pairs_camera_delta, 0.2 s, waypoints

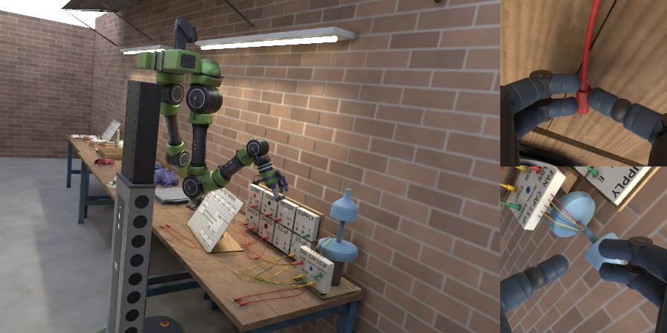R 144 119 1567, 55 65 53, 12 -69 72, 25, tips 0 -21 130, 12 20 131, -12 20 131. L -370 284 2448, -20 91 37, -62 18 -76, 5, tips 0 12 129, 12 -11 131, -12 -11 131. Base. Camera 808, 13 -97 -19

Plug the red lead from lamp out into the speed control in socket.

R: position x=+0 y=+0 z=+0 grip=-1 thumb thumb_x=+0 thumb_y=-1 thumb_z=+0 index index_x=+0 index_y=+1 index_z=+0 middle middle_x=+0 middle_y=+0 middle_z=+0 | L: position x=+50 y=-115 z=-30 rotation rx=-0.1 ry=+39.0 rz=+5.7 grip=-5 thumb thumb_x=+0 thumb_y=-7 thumb_z=-4 index index_x=+0 index_y=+6 index_z=-3 middle middle_x=+0 middle_y=+7 middle_z=-3 | base forward=-1 left=+0 turn_left=+0.0
